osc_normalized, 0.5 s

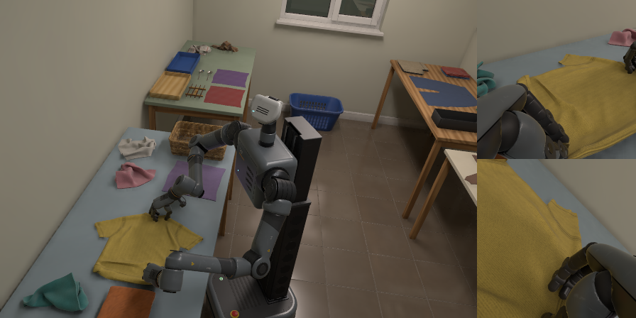R 477 -112 818, 0 -2 -100, 97 -25 0, 27, tips 17 25 123, 25 69 125, 6 69 124, -14 64 121. L 544 244 871, -33 -42 -85, -78 63 -1, 0, tips 16 -39 124, 24 -50 125, 6 -51 126, -13 -48 120. Base. Camera 692 1213 2098, -33 -75 -57, -94 34 9

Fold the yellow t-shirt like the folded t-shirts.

[0.058, 0.014, 0.208, 0.011, 0.004, 0.003, 0.28, -0.006, -0.027, 0.006, -0.001, 0.029, 0.000, 0.000, 0.021, 0.000, -0.005, 0.057, 0.000, 0.000, 0.000, 0.000, 0.000, 0.000, 0.000, 1.00, 0.000, 0.000, 0.000, 0.000, 0.000, 0.000, 0.000, 0.000, 0.000, 0.000, 0.000, 0.000, 0.000, 0.000, 0.000]
